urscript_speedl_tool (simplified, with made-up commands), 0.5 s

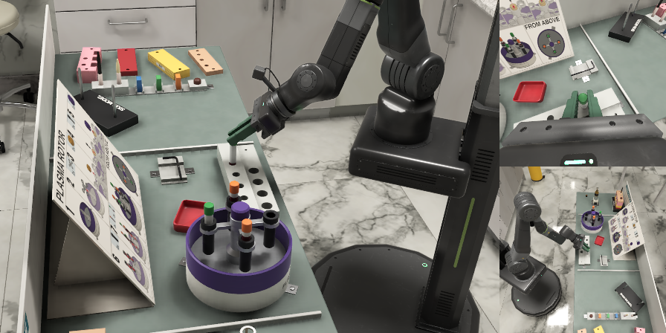R -5 819 1328, -74 67 6, 8 0 100, 16. Base. Camera 932, 2 56 83, 100 -4 0

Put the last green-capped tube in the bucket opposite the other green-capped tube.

speedl(in_tool([0.113, -0.025, -0.113, 0.01, 0.00, -0.01]), a=5)
rq_move(224)
set_base([0.000, 0.000, 0.000])
